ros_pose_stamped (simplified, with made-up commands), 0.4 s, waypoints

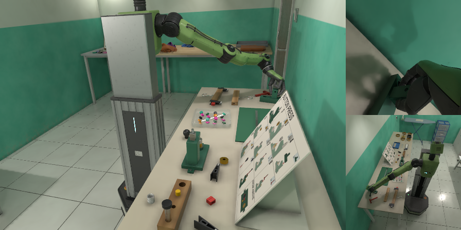R 290 -723 58, -45 9 -89, -19 -98 0, 24, tips 15 28 124, 24 67 125, 6 67 125, -10 42 57. Base. Camera -1223 -631 574, 85 33 -41, 33 -94 -6
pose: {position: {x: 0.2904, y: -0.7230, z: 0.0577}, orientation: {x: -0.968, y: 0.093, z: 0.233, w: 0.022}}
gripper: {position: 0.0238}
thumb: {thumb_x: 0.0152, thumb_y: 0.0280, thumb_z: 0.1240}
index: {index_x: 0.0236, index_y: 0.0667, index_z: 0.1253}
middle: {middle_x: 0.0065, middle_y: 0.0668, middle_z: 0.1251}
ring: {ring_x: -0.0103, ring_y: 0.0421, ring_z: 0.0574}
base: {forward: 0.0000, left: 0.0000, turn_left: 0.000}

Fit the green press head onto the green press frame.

pose: {position: {x: 0.2918, y: -0.7239, z: 0.0652}, orientation: {x: -0.966, y: 0.094, z: 0.238, w: 0.020}}
gripper: {position: 0.0092}
thumb: {thumb_x: 0.0192, thumb_y: 0.0604, thumb_z: 0.1102}
index: {index_x: 0.0212, index_y: 0.0479, index_z: 0.1192}
middle: {middle_x: 0.0055, middle_y: 0.0490, middle_z: 0.1172}
ring: {ring_x: -0.0103, ring_y: 0.0425, ring_z: 0.0561}
